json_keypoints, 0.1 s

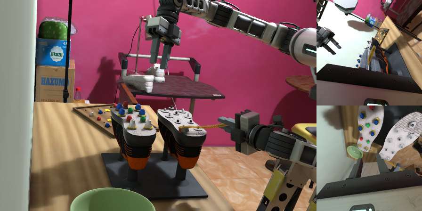R 605 -31 1135, 18 43 -88, -79 -47 -39, 40. L 422 85 993, 33 -94 -7, -20 0 -98, 8. Base. Camera 920 1096 1350, -27 -92 -28, -96 24 12
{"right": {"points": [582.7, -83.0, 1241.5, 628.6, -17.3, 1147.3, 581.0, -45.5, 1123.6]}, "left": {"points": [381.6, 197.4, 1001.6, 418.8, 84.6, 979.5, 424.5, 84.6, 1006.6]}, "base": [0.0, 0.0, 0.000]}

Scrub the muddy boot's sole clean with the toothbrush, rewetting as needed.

{"right": {"points": [582.4, -83.0, 1241.9, 628.1, -17.2, 1147.7, 580.6, -45.5, 1124.0]}, "left": {"points": [354.0, 196.9, 1001.2, 392.2, 84.3, 982.3, 396.5, 84.2, 1001.9]}, "base": [0.1, 0.0, 0.000]}
